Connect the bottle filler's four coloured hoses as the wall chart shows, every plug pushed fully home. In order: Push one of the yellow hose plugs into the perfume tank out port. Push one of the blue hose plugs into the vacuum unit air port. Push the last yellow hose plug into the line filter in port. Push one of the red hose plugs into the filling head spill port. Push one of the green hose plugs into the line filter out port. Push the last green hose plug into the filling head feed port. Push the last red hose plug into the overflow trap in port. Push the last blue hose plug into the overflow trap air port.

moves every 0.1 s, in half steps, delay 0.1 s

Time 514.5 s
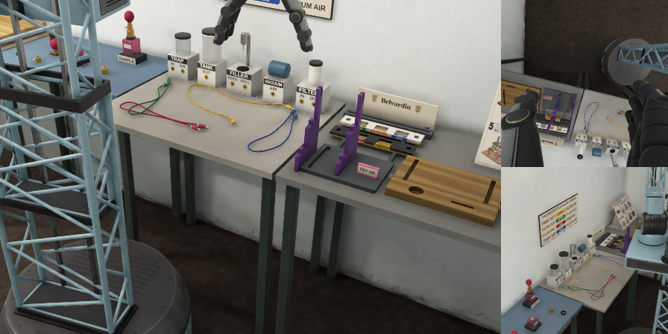C531 R509593543500600500405500530152t500408676i530590678m500590678r470590678e444445599

hold
Ri500503499r500503499
Ri500513494r500513494
Ri500520490r500520490
Ri500528483r500528483
Ri500522485r500522485
Ri500512491r500512491
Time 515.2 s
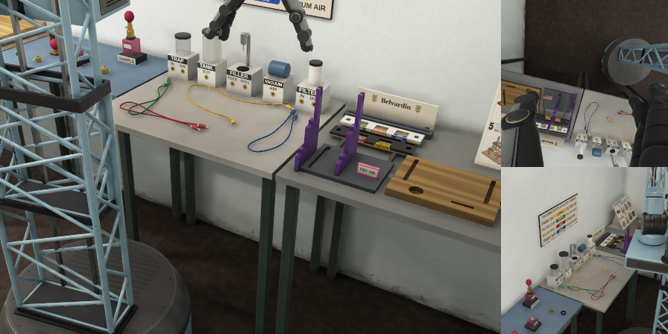C531 R509593543500600500405500530152t500407676i530615665m500590678r470615665e444445599

Ri500506495r500506495
Ri500503497r500503497
hold
R498502508500494498500t500504500i500502498m500497500r500502498
R496506518502484494500t500507500m500493500
R494512532504472490500t500510500m500490500
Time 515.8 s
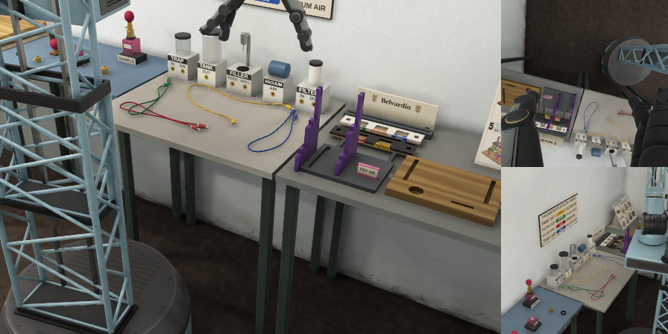C531 R509594544501600500404501527152t500410676i530621660m500588678r470621660e444445599

R492516544506462488500t500510500m500490500
R490522552506456486500t500510499m500490499
R490528556504452484500t500508499m500490499
R490532558502450482500t500507500m500489500
R490534560500450482500t500506500m500489500
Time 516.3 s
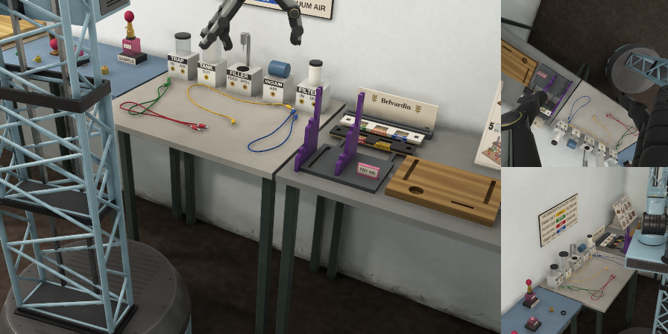C531 R507599555511599506401512492124t500424676i530622660m500571678r470622660e438443595

R490534560500450484500t500507500m500489500
R490534560498450484500t500507500m500489500
R490536560496450484500t500508500m500489500e488500460
R488538560494452482500t500508500m500489500
R490538558494452484500t500509499m500488497
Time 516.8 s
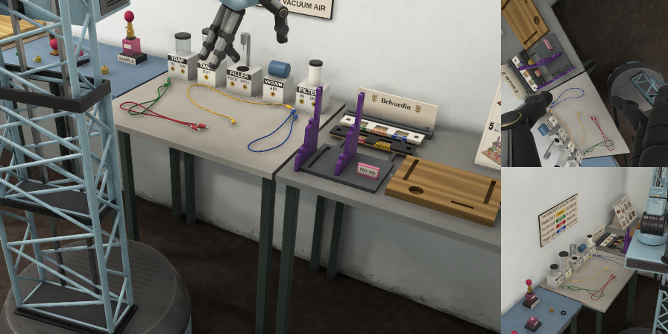C531 R505608571522597510416524451098t500433676i530622660m500555678r470622660e435442589

R490536556492454484500t500509500m500488492
R494532548492460488500t500509500m500488488e506512452
R494522534494472490500t500509500m500490485e506510464
R496514524498482494500t500509500m500490490e504508472
R496512518498486496500t500510496m500491494
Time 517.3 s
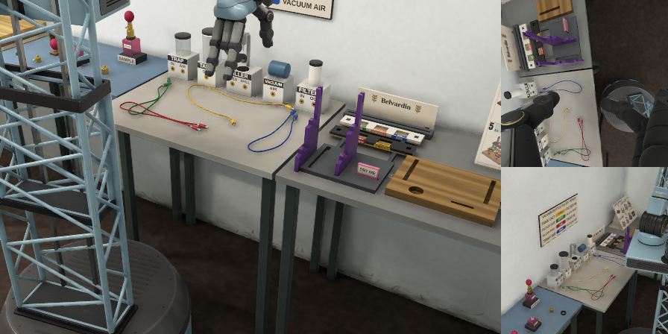C531 R503616582528595512440528425066t500445676i530622660m500535663r470622660e435444578

R496512516498486496500t500511491m500490498
R498510516496486496500t500511486m500490499e500510468
R498510518496488496500t500510485m500495500e502510472
R494512518498488498500t500510489m500495500e510508490
R490514516500490500500t500509495e518502520
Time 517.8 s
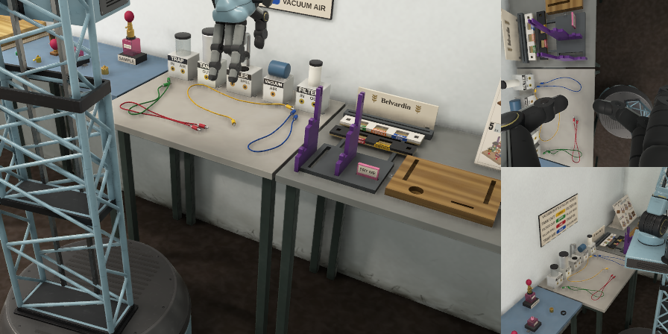C531 R502619587530595513450527418037t500463661i530622660m500523660r470622660e436447571

R490512514500490500500t500507499m500498500e526498548
R496508512498492498500t500506500e528494566
R504502510496492494500t500506501e524494572
R506500506496492494500t500506500e518496554
R502504506496494496500
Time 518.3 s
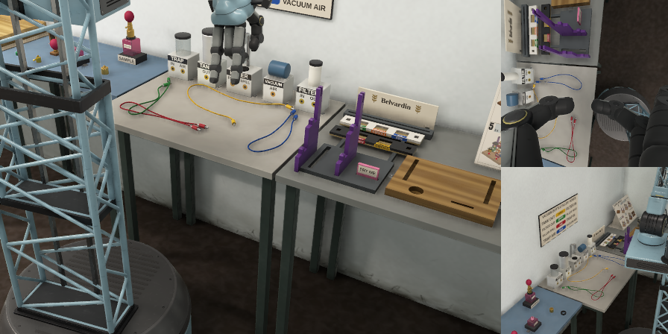C531 R502621590531594514456527414024t500473658i530622659m500521660r470622659e441446581

R500506506496494498500t500501499m500497499
R500506510498494498500t500503498i500499500m500492497r500499500
R500504510498492498500t500501500i500503497m500500501r500503497
R498506508498494498500t500502500i500503497m500498500r500503497
R498506508496494498500t500501501i500503497m500504502r500503497
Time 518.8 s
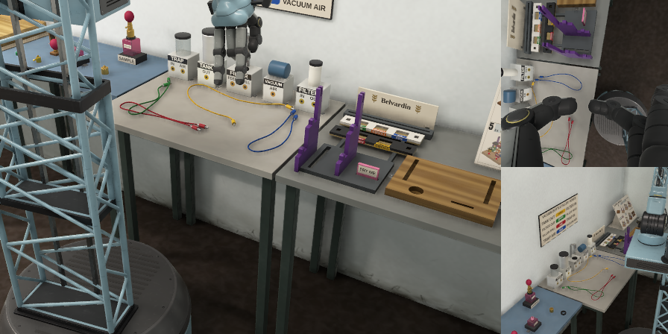C531 R502622591532594514462526411017t500477657i530619662m500517659r470619662e444447587

R498506510496494498500i500503497r500503497
R500504510498492498500i500503497r500503497
R498510514496488498500i500503497r500503497
R496516520494482496500i500503497m500501500r500503497
R496522532492476494500i500503497r500503497e530514552
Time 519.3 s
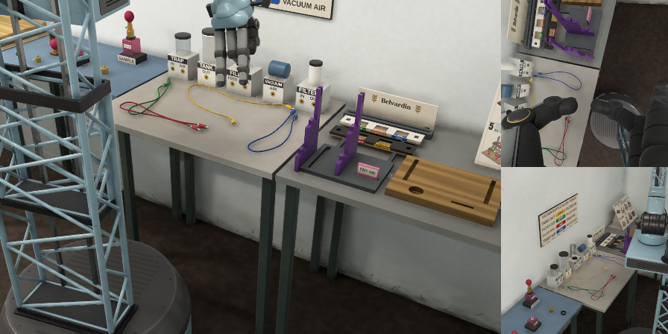C531 R501624594533594514470524408019t500477658i530617663m500520660r470617663e447447592

R494522534490476492500e532518558
R494524536488474492500i500505496r500505496
R494526538486470492500i500506495r500506495
R494530544486468494500
R494532544484466494500i500505496r500505496
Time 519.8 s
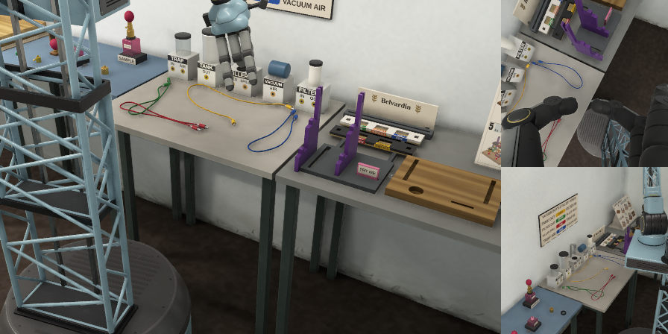C531 R500630603535593513494516401019t500477658i530618663m500520660r470618663e456452608

R494534546484466494500i500505496r500505496
R494536550482464494500i500505496r500505496
R494538552480462494500i500503497r500503497
R492538554478460494500e518548614
R490538554478460494500i500502498r500502498
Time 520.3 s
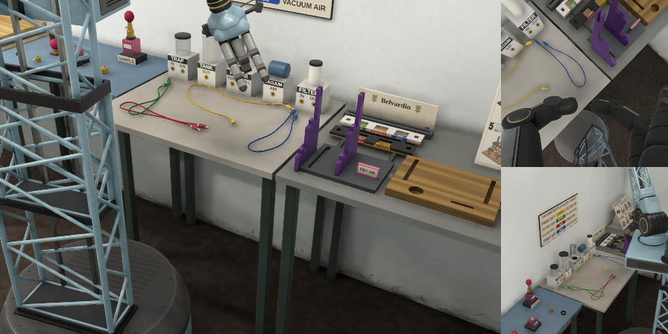C531 R499639615536593510526501403019t500477658i530623658m500520660r470623658e464461631

R490540554478458494500
R490542556476458496500
R490544558476458498500
R490544560474456500500e470560622
R490546558474456500500e464562616
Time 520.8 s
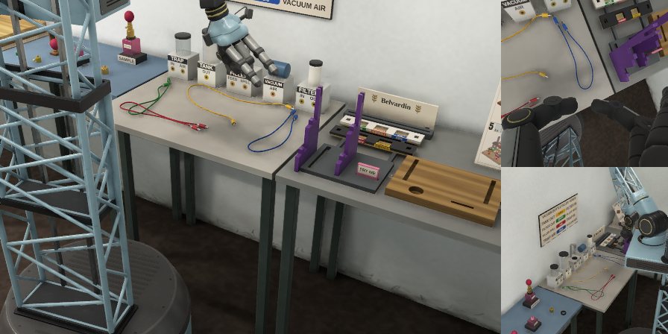C531 R496650629536593505559482421019t500477658i530625657m500520660r470625657e463475662

R492546558474456502500
R492546558474458504500
R492546558472458504500
R492546558472458506500
R492546558472458508500e434562590
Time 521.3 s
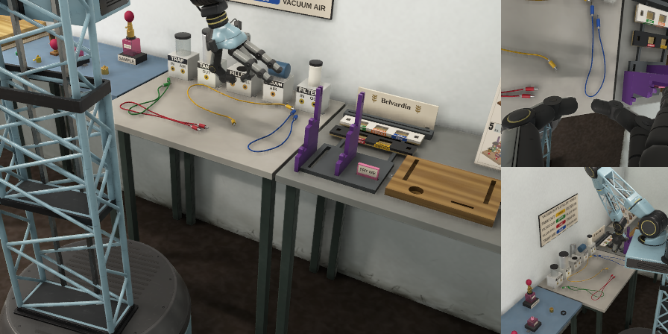C531 R494662643533594497584469455019t500477658i530625657m500520660r470625657e452490689

R492548554472458510500e432564584
R492550554472458512500e440560570
R492550554472458516500e464544544
R492550550472460518500e498526516
R492552546472464520500
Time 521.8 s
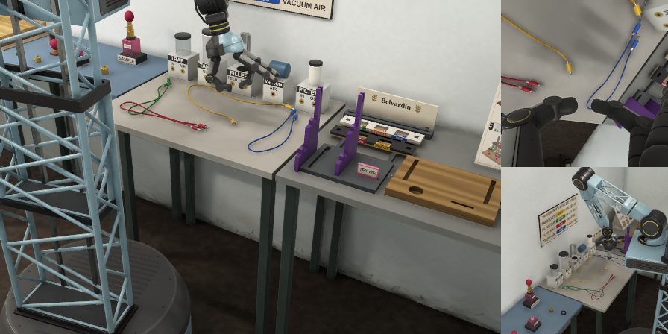C531 R491674657526595484596473496019t500477658i530625657m500520660r470625657e438504707

R494552542474476518500
R496548536478486516500
R498540524484496514500
R500530514488500510500
R500516506
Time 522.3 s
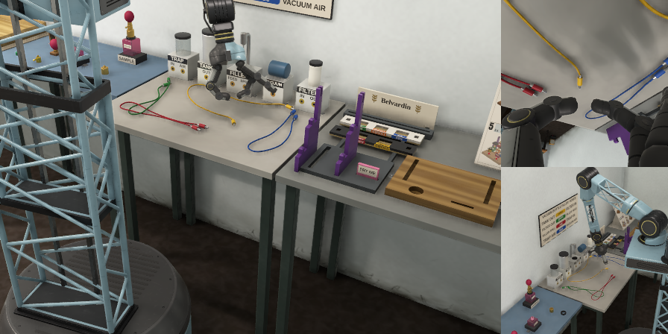C531 R490686665516594469598488515019t500477658i530625657m500520660r470625657e452508701

hold
hold
hold
R500502500
R498512502500492502500
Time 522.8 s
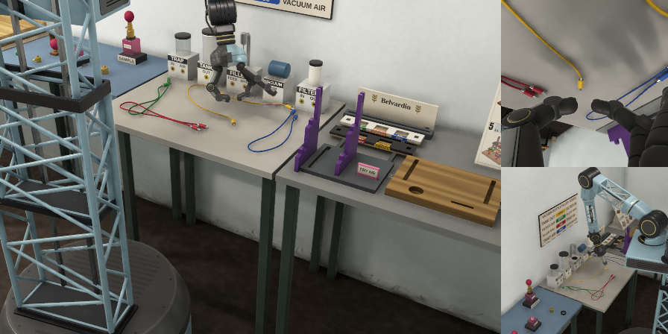C531 R490687666515593468598489515019t500477658i530625657m500520660r470625657e456509698

R496526504500486502500t500504498i500498502m500494497r500498502
R496538506500478500500t500501500i500501500m500498500r500501500
R496546508500476500500t500502500i500499500m500497499r500499500
R496550504500476500500t500506498i500497502m500491496r500497502
R500550500500482500500t500501501i500500499m500500501r500500499
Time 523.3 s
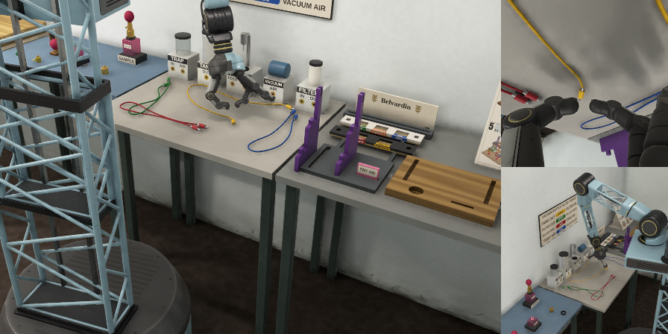C531 R489695667519593470595490530014t500479657i530623659m500517659r470623659e450518706

R500544500500490498500t500503499i500502498m500495499r500502498
R500532502500496498500t500498501i500505496m500505503r500505496
R500522502
R502512500i500505496r500505496
R500506500i500504496r500504496
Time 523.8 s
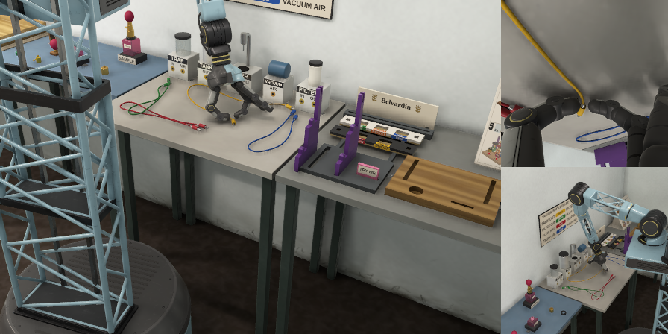C531 R489704667521593471593490536012t500481657i530622660m500517660r470622660e443531714

hold
Rt500504501m500496500
Rt500505501i500501499m500495500r500501499
Rm500495500
Rt500504501m500495500
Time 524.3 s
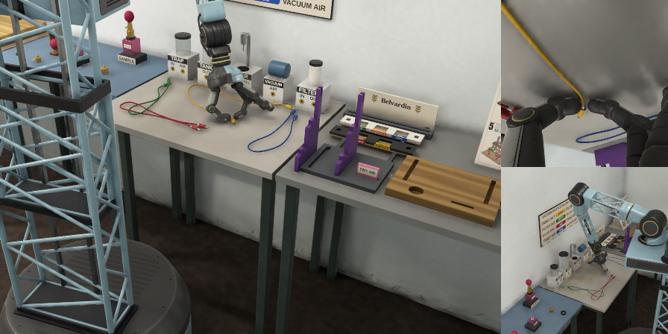C531 R489704667521593471593490536007t500484657i530625657m500514660r470625657e443532714

Rt500503500m500495500
Rt500503500m500495500
Rt500503500m500495500
Rt500502499i500499501m500495497r500499501
Rt500508495i500494505m500485490r500494505
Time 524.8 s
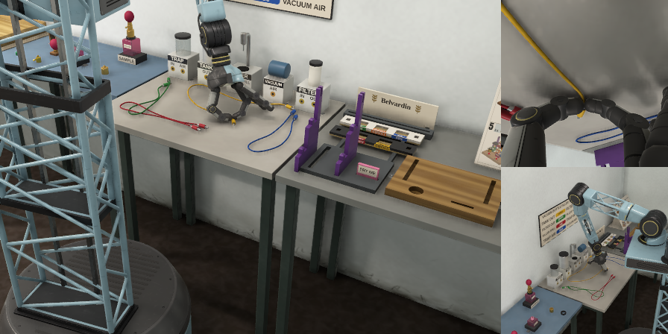C531 R489704667521593471593490536000t500487658i530625657m500510661r470625657e443532714

Rt500514490i500493506m500476482r500493506
Rt500515490i500492506m500475482r500492506
Rt500511493i500492506m500481487r500492506
Rt500508496i500492506m500486491r500492506
Rt500507496i500492505m500487492r500492505
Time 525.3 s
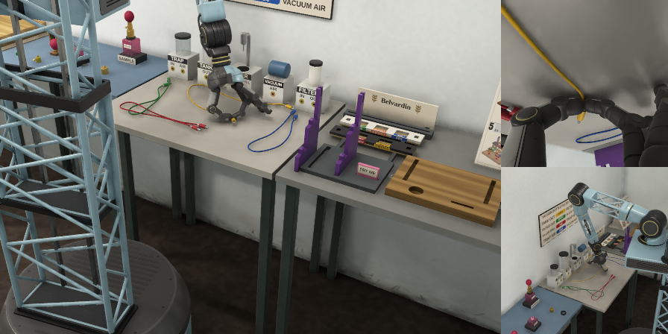C531 R489705667521593471593490536000t500488657i530616664m500508660r470615665e442532715

R500500498t500509495i500492505m500484490r500492505
R500498498t500511493i500492505m500481487r500492505
R498490498t500513492i500492505m500478485r500492505
R496476500t500515491i500492505m500476483r500492505
R494458504500496500500t500514491i500492505r500491504
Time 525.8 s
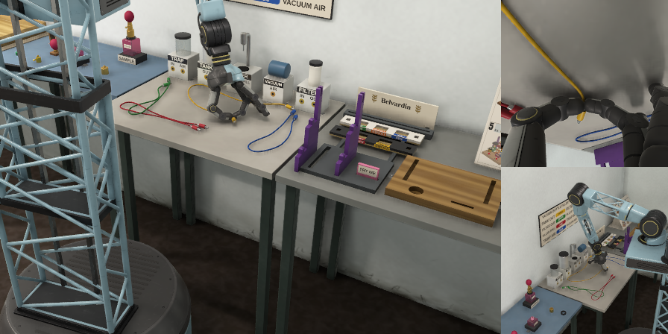C531 R489703667522593471593489536000t500488657i530608669m500508661r470603672e442531715

R494444510500492500500t500511494i500492505m500481488r500492504
R488450512500482498500t500507496i500492504m500486492r500494503e442466518
R488462516502476496500i500491504r500496502e402496542
R484476518502474496500t500509495i500493503m500485490r500499500e388522550
R484482520500478496500t500508495m500486491e402522540
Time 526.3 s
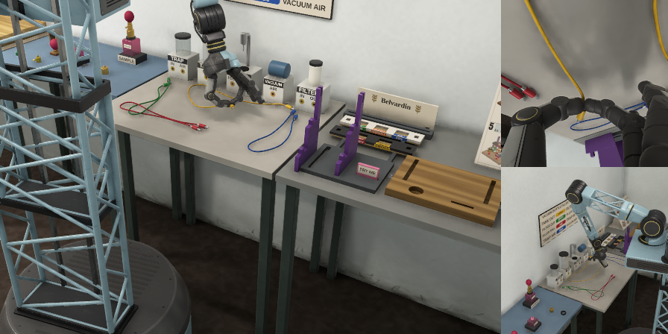C531 R487692670526593476587488548000t500488658i530596675m500508661r470593677e430524718

R492490512i500499501e440520522
Re472508510
R500500500500500500500r500501500
hold
hold
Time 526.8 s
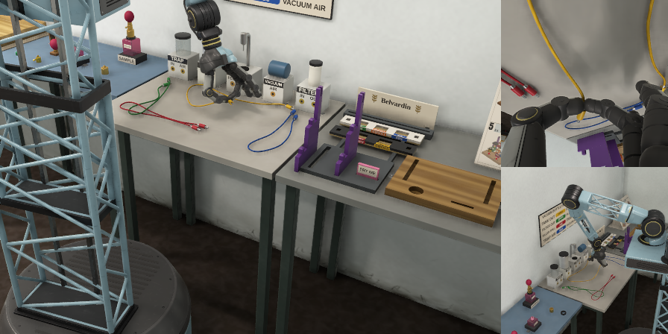C531 R485691672529593478583487554000t500488658i530594676m500508661r470594677e417527723

R494494506498490506500e518478490
R488490512494480512500
R482486518490468516500t500509495m500485490
R480488522486460518500t500510494m500482488
R476488528486454520500t500512493m500480486
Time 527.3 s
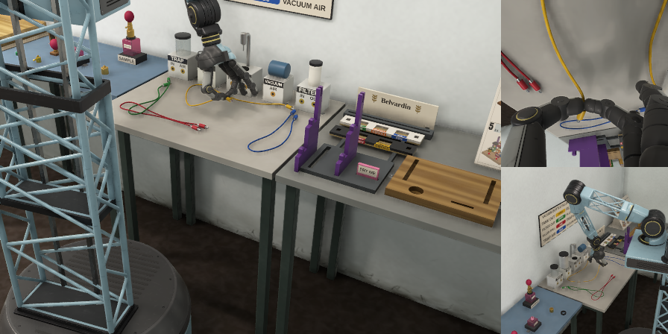C531 R482689675525594478574496567000t500488658i530594677m500508661r470594677e421521721

R476490528484450518500t500513491m500477484
R476492526486446516500t500515490m500475482
R474494528486444514500t500516489m500473480e538468470
R474496528488444514500e524476478
R478496528490446512500e502484492
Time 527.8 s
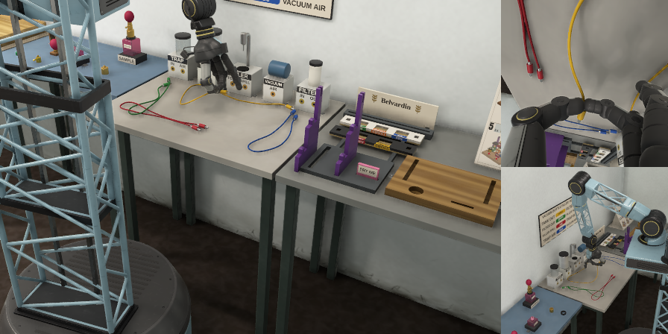C531 R476687682523594476536514592000t500488658i530594677m500508661r470594677e431510713

R478498524492450512500e468498512
R476496526492454510500e466498514
R478498522494454510500e506488492
R480498524496450510500e538478474
R478500528500444512500e556476464
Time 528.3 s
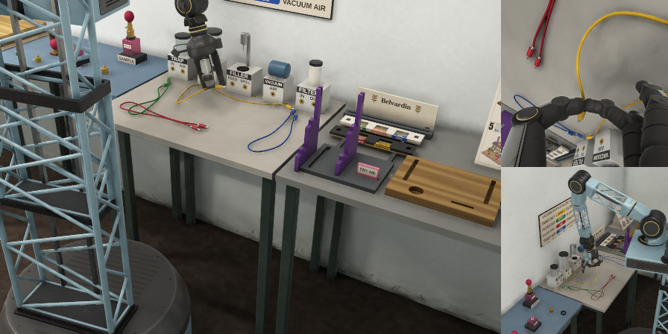C531 R471686688524595480494523597000t500488658i530594677m500508661r470594677e429508713

R472500534502442514500e560478460
R472500534504444514500e568480454
R474502534506444516500e578484446
R474502534510444518500e584488440
R472504536512446520500e588494436
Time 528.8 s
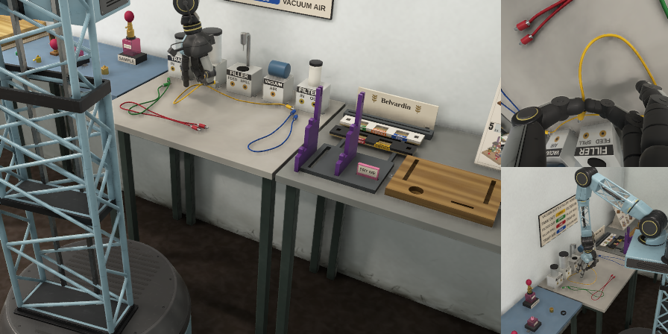C531 R464686696520598493445517582000t500488658i530594677m500508661r470594677e443503703

R474504538514446520500e592500432
R476508540516448520500e596510428
R476512542518448522500e598520424
R476518546518448522500e596532426
R480524550518452520500e584542438
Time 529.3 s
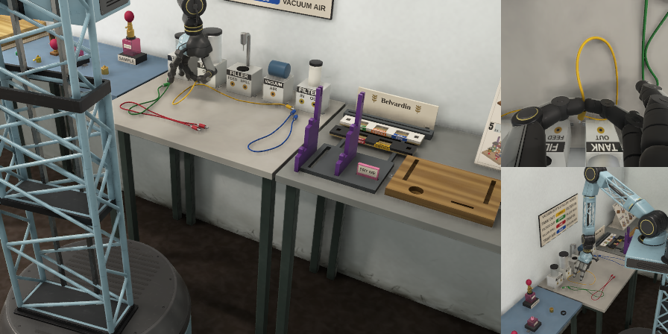C531 R457688707502599510413497549000t500488658i530594677m500508661r470594677e463504689

R486532554516464514500
R492538552510476508500
R498538542506486504500
R504530528t500516490
Rt500513492i500499500m500479485r500499500
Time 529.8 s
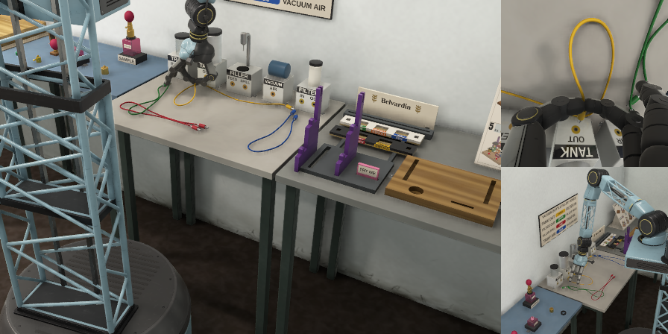C531 R454696719490598518404486525000t500488658i530594677m500508661r470594677e474514683

Rt500510494i500497501m500482488r500498501
R498500498t500508495i500498501m500486491
hold
R500500500t500508495i500501500r500501499
R502498508502502500500i500502499
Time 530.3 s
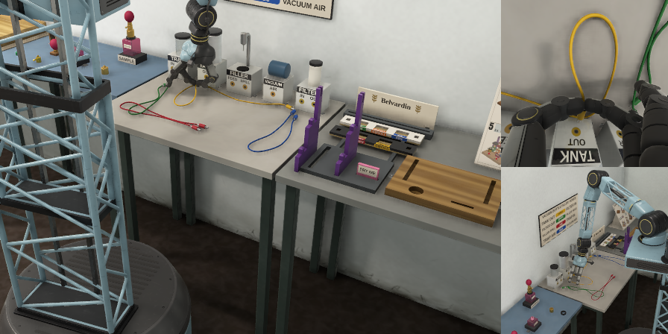C531 R455697720490598518404486525000t500488658i530592677m500508661r470593678e475517684

R504498516502502498500
R508500522504502498500
R508498524504504498500r500501500
R508498518
R506496512
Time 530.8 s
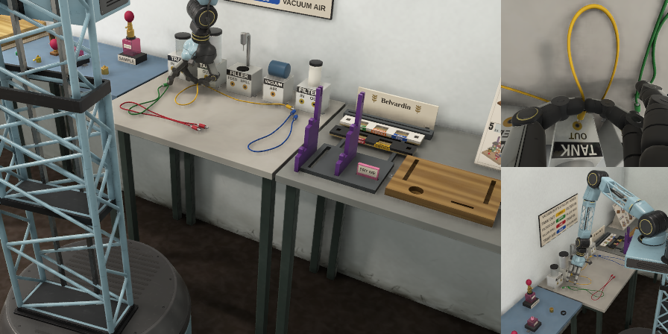C531 R456697724492597521405486527000t500488658i530594676m500508661r470594676e475517684

R504500508
R502500506
R502502504
R502502506
R504502508
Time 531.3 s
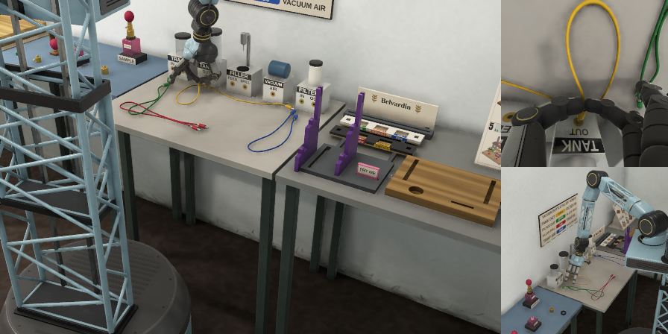C531 R457697726492597521405486527000t500488658i530594676m500508661r470595676e475517685

R504500508500502500500
R504500506t500509495m500484490
Rt500511494m500482488
R504500504t500512493m500479486
R504498504t500514491m500477483
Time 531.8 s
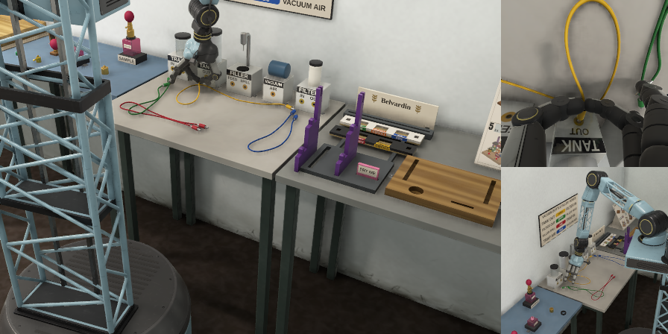C531 R457697727492597521405486528000t500488658i530594676m500508661r470595676e474518685

Rt500515490m500474481
R504498506t500517489m500472479
R508500512498502500500
R510500516496502500500
R512498520
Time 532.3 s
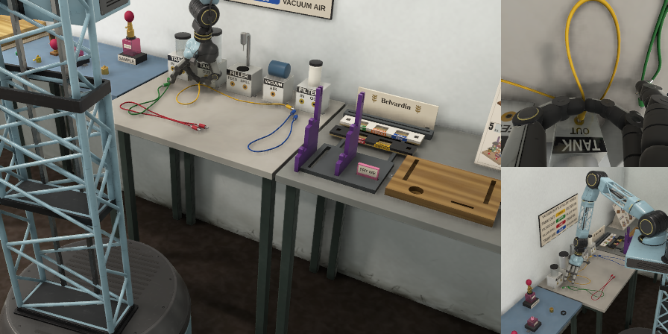C531 R458697728492598520405486529000t500489658i530594676m500509661r470595676e473518686

R512498520
R516498520
R516498522
hold
R514498520
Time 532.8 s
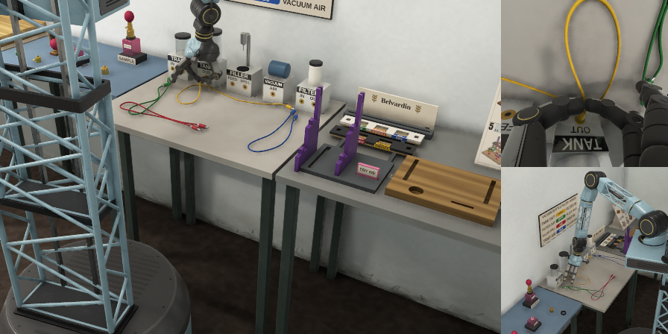C531 R458697729491598519405486529000t500489658i530594676m500509662r470595676e471517688

hold
hold
R506500510
R504500506
R502500502500500500500
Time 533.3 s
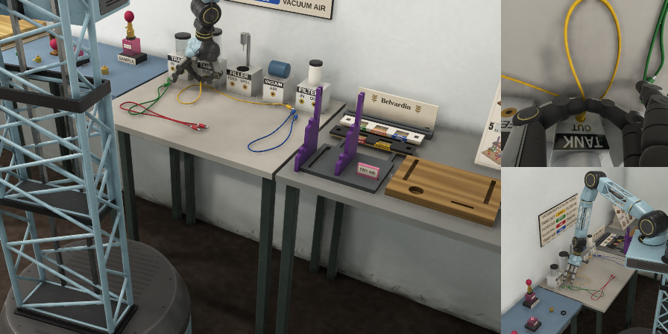C531 R459697729492598519405486529000t500489658i530594676m500509661r470595676e471517688

R500500500
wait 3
R502498504
R504498508
R508498514
R510498516
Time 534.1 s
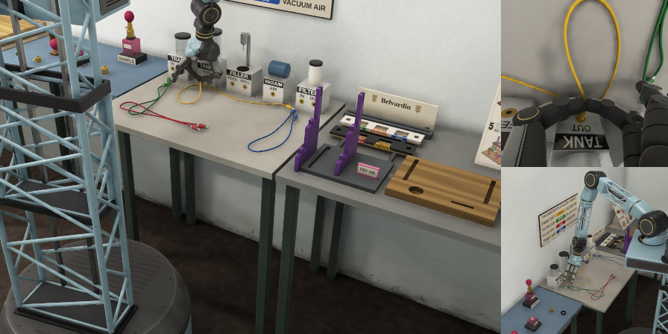C531 R458697729491598519405486529000t500489658i530594676m500509662r470595676e471517688

R512498518
R512500518
hold
hold
R506500510
R502500504
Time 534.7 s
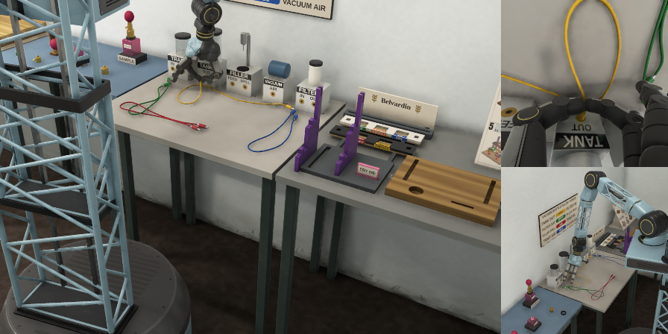C531 R459697729491598519405486529000t500489658i530594676m500509661r470595676e471517689

R500500500
R498500498
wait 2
R500500500t500514491i500499500m500476483r500498500
Rt500512492i500498501m500479486
Rt500508495i500498501m500484491r500497501
Rt500507495i500501500m500486491r500502499
Rt500501497i500515493m500495495r500515493
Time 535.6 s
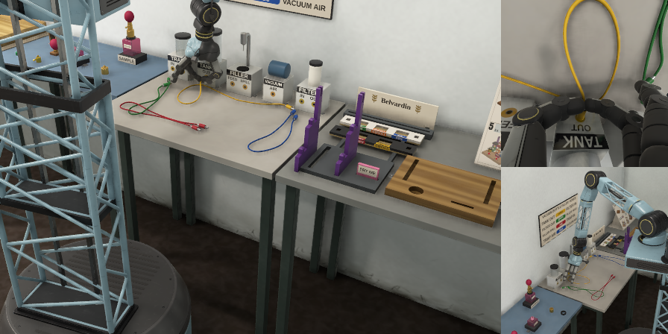C531 R458697729492598519405486529000t500489658i530593677m500509662r470592677e471517688

Rt500494499i500523487m500505497r500520489
Rt500492500i500525484m500509498r500527483
Rt500492501i500519486m500510500
Rt500495500m500506501r500513490
Rt500498500i500505495
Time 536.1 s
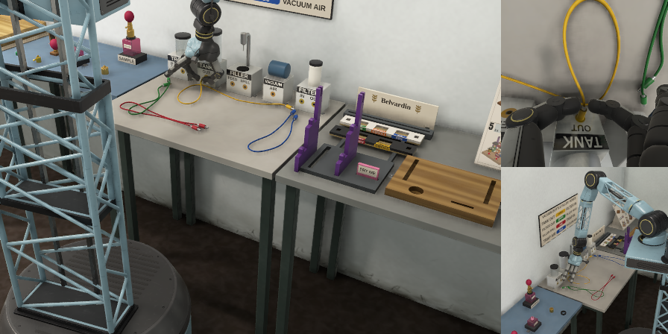C531 R458697729492598519405486529012t500481658i530621660m500517660r470621660e471517688

Ri500502498
hold
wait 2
R498486498498500496500
R498472496498500494500
R496456494498500490500
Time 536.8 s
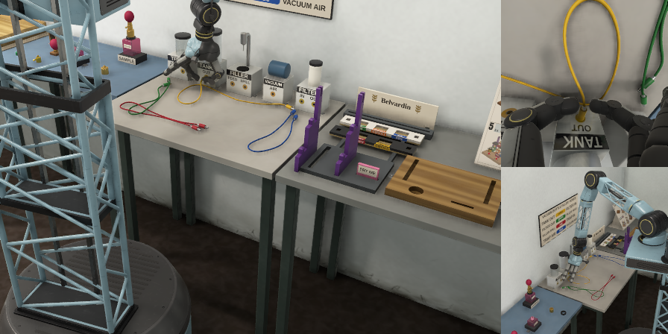C531 R458697729492598519405487529014t500480658i530625657m500518660r470625657e470516689

R500454488498500490500
R514460480506500492500
R532474470514502492500
R546482460520502494500
R552490464522502496500e592514394
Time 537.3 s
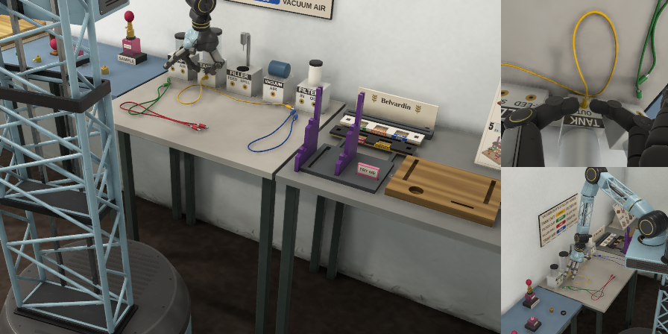C531 R461687725500598522405493529014t500480658i530625657m500518660r470625657e469506685

R552496466522502498500e588524392
R554500468522504500500e582530390
R564502464524504500500e580534382
R572506460524504502500e578542372
R576510460524504504500e574546362
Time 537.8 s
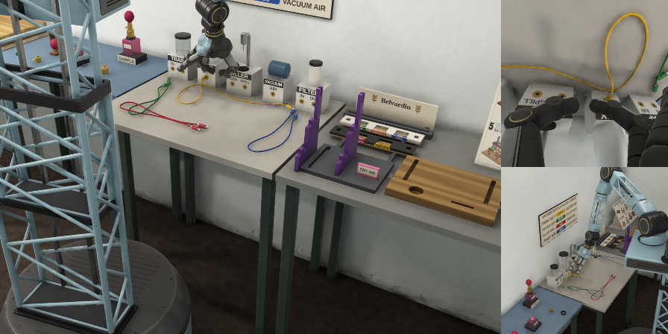C531 R475685717503592540405490530014t500480658i530625657m500518660r470625657e490511659

R578514462518506508500e562550368
R576520466514504510500e552554374
R560524476514504508500e544560386
R542524488514504506500e534564404
R520514496510504502500e520544440
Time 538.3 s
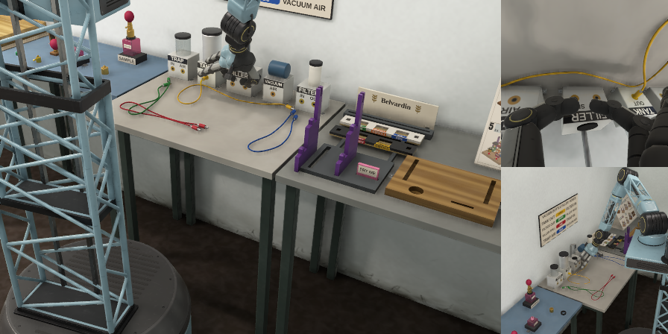C531 R493689709500585553407480532014t500480658i530625657m500518660r470625657e504523629

Re508518474
hold
hold
hold
hold
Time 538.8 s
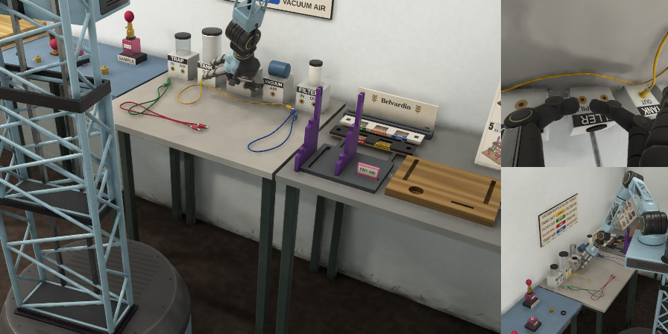C531 R496691708500583556408478533014t500480658i530625657m500518660r470625657e507529621

R502514506
R504530512
R506544514
R506546512
R504542508500498502500
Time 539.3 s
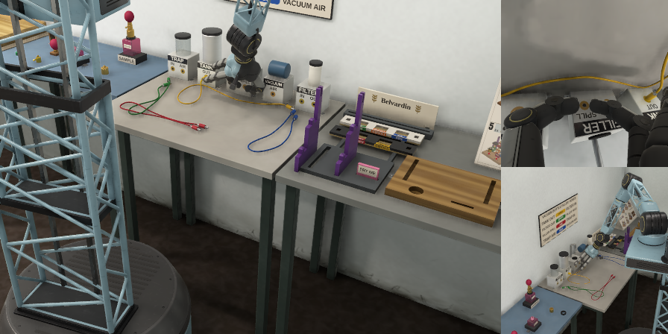C531 R497696710500583556408478532014t500480658i530625657m500518660r470625657e507534623

R502532506
R502520502500500500500
R498512498
R494506492
R488504482
